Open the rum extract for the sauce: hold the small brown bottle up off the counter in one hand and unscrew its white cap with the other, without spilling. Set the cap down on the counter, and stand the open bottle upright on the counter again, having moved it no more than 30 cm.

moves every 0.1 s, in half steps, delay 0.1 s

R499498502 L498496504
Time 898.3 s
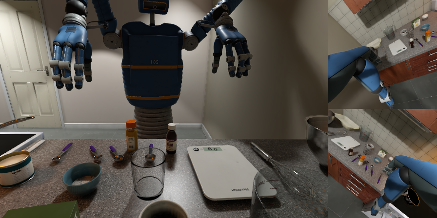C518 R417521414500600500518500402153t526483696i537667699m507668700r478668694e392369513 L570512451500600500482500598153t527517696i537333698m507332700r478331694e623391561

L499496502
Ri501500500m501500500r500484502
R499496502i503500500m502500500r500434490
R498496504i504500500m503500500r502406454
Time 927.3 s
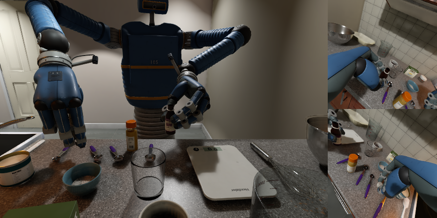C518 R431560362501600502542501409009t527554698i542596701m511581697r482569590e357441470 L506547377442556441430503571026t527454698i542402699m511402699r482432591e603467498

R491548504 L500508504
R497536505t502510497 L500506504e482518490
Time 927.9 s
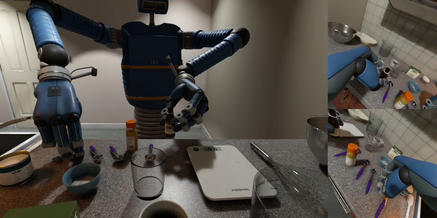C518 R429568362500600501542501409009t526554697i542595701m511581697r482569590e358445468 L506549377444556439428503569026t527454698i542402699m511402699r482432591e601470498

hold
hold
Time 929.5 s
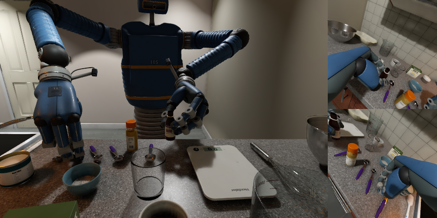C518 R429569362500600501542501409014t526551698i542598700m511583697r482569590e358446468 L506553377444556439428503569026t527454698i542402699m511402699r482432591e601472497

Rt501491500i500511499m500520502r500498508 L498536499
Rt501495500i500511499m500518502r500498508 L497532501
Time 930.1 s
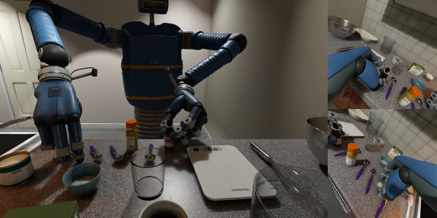C518 R429569362500600501542501409037t526544698i542608699m511605699r482565603e358446468 L505561376444556439428503569026t527454698i542402699m511402699r482432591e598478497

Rr500500502
Rr500500501
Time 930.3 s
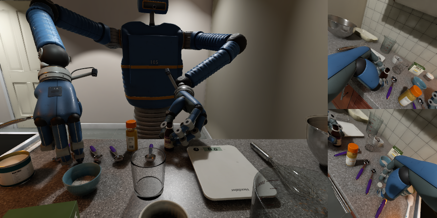C518 R429569362500600501542501409036t526544698i542606699m511606700r482565606e358446468 L505562376444556439428503569026t527454698i542402699m511402699r482432591e598478497

hold
hold
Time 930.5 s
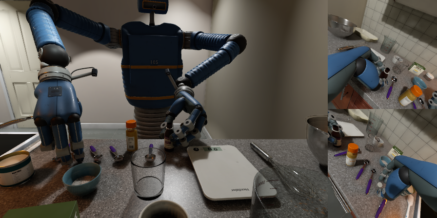C518 R429569362500600501542501409036t526544698i542606699m511606700r482565606e358446468 L505562376444556439428503569026t527454698i542402699m511402699r482432591e598479497

hold
hold
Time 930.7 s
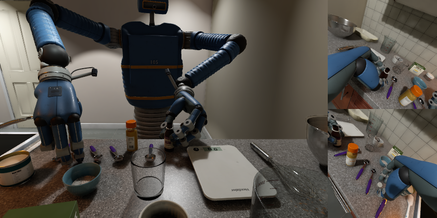C518 R429569362500600501542501409036t526544698i542606699m511606700r482565606e358446468 L505562376444556439428503569026t527454698i542402699m511402699r482432591e598479497

R504496505
R507496504
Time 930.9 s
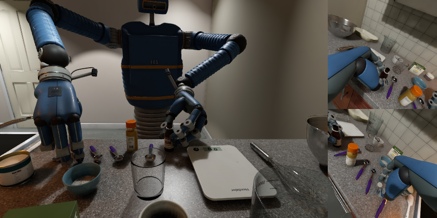C518 R429569362500600501542501409036t526544698i542606699m511606700r482565606e358446468 L505562376444556439428502569026t527454698i542402699m511402699r482432591e598479497

hold
hold
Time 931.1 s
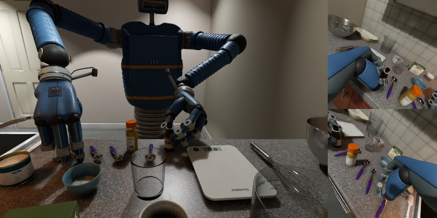C518 R429569362500600501542501409036t526544698i542606699m511606700r482565606e358446468 L505562376444556439428502569026t527454698i542402699m511402699r482432591e598479497

hold
R502496505
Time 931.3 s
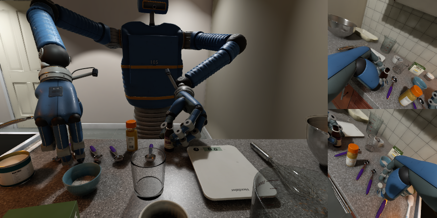C518 R429569362500600501542501409036t526544698i542606699m511606700r482565606e358446468 L505562376444556439428502569026t527454698i542402699m511402699r482432591e598479497

hold
Rt500497500i500503500m500503500 L501498503t501473492i498513495m499515493
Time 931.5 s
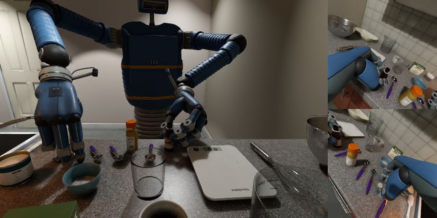C518 R429569362500600501542501409036t526544698i542606699m511606700r482565606e358446468 L505562376444556439428502569026t527454698i542402699m511402699r482432591e598479497

R502490505t500496500i500504500m500504500 Lt500489497i499506498m499507497
R502484505 L503498504t500501500i500499500m500499500
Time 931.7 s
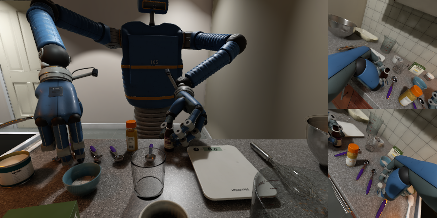C518 R429569362500600501542501409039t526542698i542607699m511607700r482565606e358446468 L505562376444556439428502569026t527454698i542402699m511402699r482432591e598479497

R502472505 L503498506t500502500i500498500m500498500
R500462504 Lt500502500i500497500m500497500
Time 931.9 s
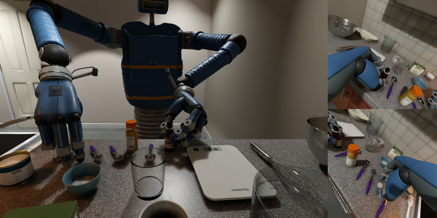C518 R429568362500600501542501409043t526540698i542609699m511609700r482565606e358446468 L505562376444556439428502569028t527455698i542402699m511401699r482432591e598479497

R500452504 L503496506t500503500i500496500m500496500
R497440505 L504496505t500509500i500487500m500488500r500502506
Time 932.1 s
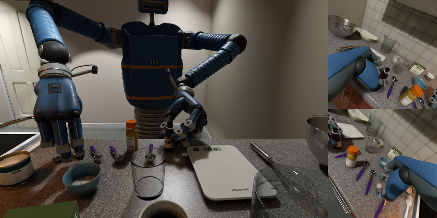C518 R429566362500600501542501409044t526540698i542610699m511610700r482565606e358444469 L506562376444556439428502569031t527457698i542400699m511399699r482432591e598479497

R494430506 L504496505t499516500i500481501m500481501r500503510
R490420506 L506496506t499517500i499479501m500479501r500504511
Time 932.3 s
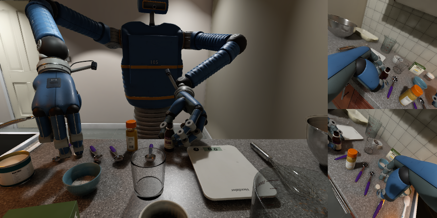C518 R429562362500600501542501409044t526540698i542610699m511610700r482565606e357442470 L506562377444556439428503569043t527462698i542392699m511392699r482433594e598479497

R484414507e485486510 L507490508r500501509
R480412507e482488513 L511482513t500505500r500500506
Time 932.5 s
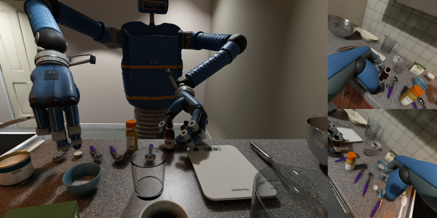C518 R428556362500600500542500409044t526540698i542610699m511610700r482565606e356439471 L506562377444556439428503569069t526473698i542378700m511378700r482435601e599479497

R476416510e479492514 L514468519r500500504
R475424512e482492513 L521456525
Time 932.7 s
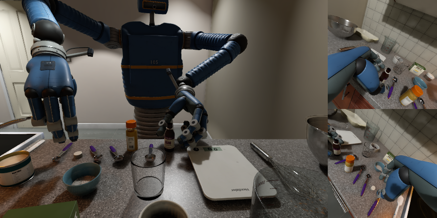C518 R426550362500600500542500409044t526540698i542610699m511610700r482565606e353437473 L507561378444556439428503569075t526476698i541375700m511375700r482435605e599478497

R476436510e485496510 L527442533
R479450509e491502504 L534430542
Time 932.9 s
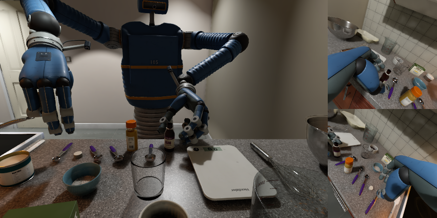C518 R424544363500600500542500409044t526540698i542610699m511610700r482565606e351435475 L508558380444556439427503569075t526476698i541375700m511374700r482436606e601476498

R485464506 L541418554500500500500
Re507510492 L546410566e563446539
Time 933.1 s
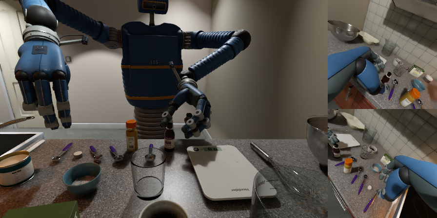C518 R422540363500600501542500409044t526540698i542610699m511610700r482565606e349434477 L511553383444556439427503569075t526476698i541375700m511374700r482436606e605473500

Re511514488 L547406576e568444546
Re513512489 L549404582e570446552
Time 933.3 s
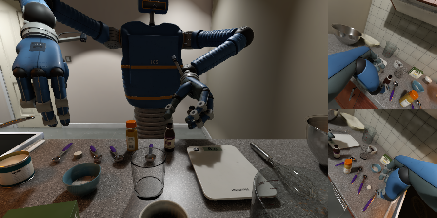C518 R422539363500600501542501409044t526540698i542610699m511610700r482565606e348433477 L514547387445556438427503568075t526476698i541375700m511374700r482436606e609469502

L542416578
L534430567
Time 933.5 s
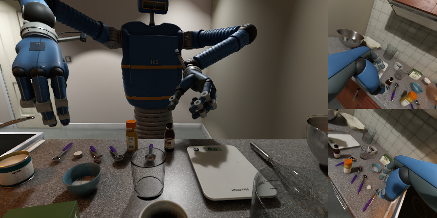C518 R422539363500600501542501409044t526540698i542610699m511610700r482565606e348434477 L518540393445556438427503568075t526476698i541375700m511374700r482436606e615464507

L522454547
hold
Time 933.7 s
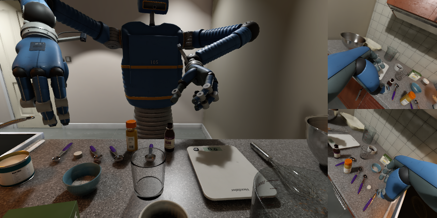C518 R422539363500600501542501409044t526540698i542610699m511610700r482565606e348434477 L520535399445556438427503568075t526476698i541375700m511374700r482436606e620460510

hold
L503494504
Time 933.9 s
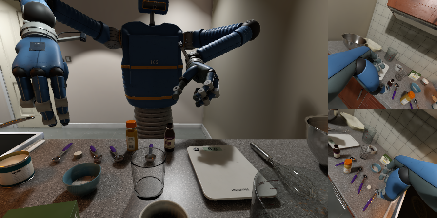C518 R422539363500600501542501409044t526540698i542610699m511610700r482565606e348434477 L521533400445556439427503568075t526476698i541375700m511374700r482436606e622459512

hold
hold
